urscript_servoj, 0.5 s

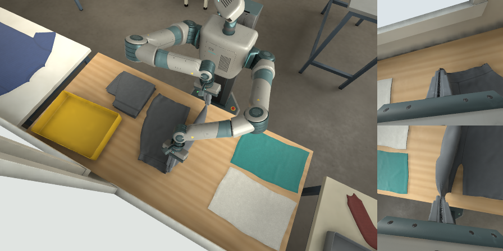R joints 115 13 -87 118 113 -78 106, 404 68 1031, 0 14 -99, -1 -99 -14, 4. L joints 105 15 -111 80 75 -63 66, 820 55 933, 55 1 -84, -7 -100 -6, 4. Torso joints 605. Base. Camera 937 221 1986, -34 -17 -92, -48 88 1
servoj([2.0024, 0.2186, -1.5261, 2.0532, 1.9673, -1.3596, 1.8448]) # right
rq_move(247) # right
servoj([1.8359, 0.2665, -1.9345, 1.3913, 1.3105, -1.0967, 1.1538]) # left
rq_move(247) # left
set_torso([0.605])
set_base([0.000, 0.000, 0.0000])

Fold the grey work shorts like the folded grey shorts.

servoj([2.0015, 0.2182, -1.5260, 2.0502, 1.9698, -1.3617, 1.8420]) # right
servoj([1.8352, 0.2623, -1.9332, 1.3847, 1.3147, -1.1012, 1.1533]) # left
rq_move(251) # left
set_base([0.000, 0.000, -0.0002])
